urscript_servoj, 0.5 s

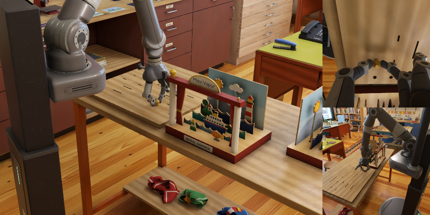R joints -28 45 -9 121 25 15 -26, 487 153 62, 5 2 -100, 96 28 6, 17, tips 0 -20 175, 30 108 171, 0 20 177, -30 106 172. Torso joints 874. Base. Camera -412 -1423 917, 45 77 -44, 86 -50 0
servoj([-0.4891, 0.7825, -0.1589, 2.1073, 0.4324, 0.2626, -0.4581])
rq_move(227)
set_thumb([0.000, -0.020, 0.175])
set_index([0.030, 0.108, 0.171])
set_middle([0.000, 0.020, 0.177])
set_ring([-0.030, 0.106, 0.172])
set_torso([0.874])
set_base([0.000, 0.000, 0.0000])

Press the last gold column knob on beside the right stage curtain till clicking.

servoj([-0.4919, 0.7557, -0.1737, 2.1164, 0.4161, 0.2857, -0.4626])
rq_move(252)
set_thumb([0.000, 0.009, 0.160])
set_middle([0.000, -0.025, 0.151])
set_ring([-0.030, 0.109, 0.169])
set_base([0.000, 0.000, -0.0001])
